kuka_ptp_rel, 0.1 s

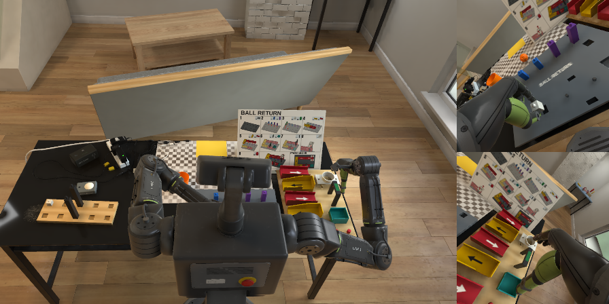R joints 1 56 29 112 61 -91 3, 403 -474 222, -2 0 -100, 100 1 -2, 96, tips 15 -12 123, 21 106 124, 4 106 125, -13 107 122, -28 104 102. L joints 77 11 -117 127 32 -98 125, 312 0 67, 0 1 -100, -100 -1 0, 7, tips 15 -31 124, 16 -60 125, 6 -45 62, -10 -43 56, -22 -42 51. Torso joints 384. Base. Camera -448 56 1247, 70 -6 -71, -4 -100 5

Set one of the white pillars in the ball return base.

L: PTP_REL {A1 -0.22, A2 -0.03, A3 -0.18, A4 -0.19, A5 -0.26, A6 0.08, A7 0.02}
L: GRIP(0.0)
